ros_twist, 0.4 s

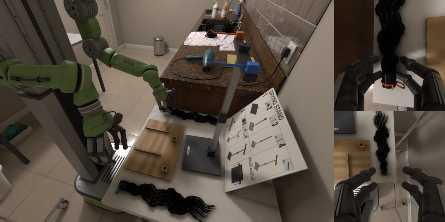R 331 -246 220, 35 -20 -92, -2 -98 21, 54, tips 18 -35 147, 18 35 147, -18 35 147, -18 -36 147. L 380 231 46, 36 15 -92, -1 -99 -16, 41, tips 19 29 147, 18 -29 147, -18 -21 146, -18 21 146. Base. Camera 574 -477 650, -21 73 -65, 96 28 0

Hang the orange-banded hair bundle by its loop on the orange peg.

right_twist: {linear: {x: -0.002, y: 0.001, z: 0.002}, angular: {x: 0.00, y: 0.00, z: 0.00}}
right_gripper: {position: 0.054}
right_thumb: {thumb_x: 0.000, thumb_y: 0.000, thumb_z: 0.000}
right_index: {index_x: 0.000, index_y: 0.000, index_z: 0.000}
right_middle: {middle_x: 0.000, middle_y: 0.000, middle_z: 0.000}
right_ring: {ring_x: 0.000, ring_y: 0.000, ring_z: 0.000}
left_twist: {linear: {x: 0.057, y: -0.022, z: 0.200}, angular: {x: -0.21, y: -0.02, z: 0.16}}
left_gripper: {position: 0.042}
left_thumb: {thumb_x: 0.000, thumb_y: 0.000, thumb_z: 0.000}
left_index: {index_x: 0.000, index_y: 0.000, index_z: 0.000}
left_middle: {middle_x: 0.000, middle_y: 0.000, middle_z: 0.000}
left_ring: {ring_x: 0.000, ring_y: 0.000, ring_z: 0.000}
cmd_vel: {linear: {x: 0.000, y: 0.000}, angular: {z: 0.000}}
